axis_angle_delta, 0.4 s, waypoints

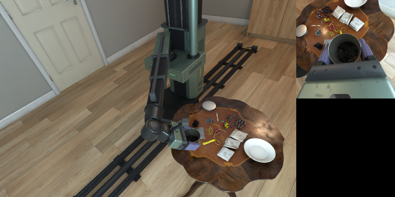R 537 533 741, -62 57 -53, 68 73 0, 67. Base. Camera 903 772 1373, -47 -59 -66, -67 72 -17

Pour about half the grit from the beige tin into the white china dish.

position: 0.0 0.0 4.5; rotation: -0.69 -0.73 0.01 1.0; gripper: 6.1
base: 0.0 0.0 0.0
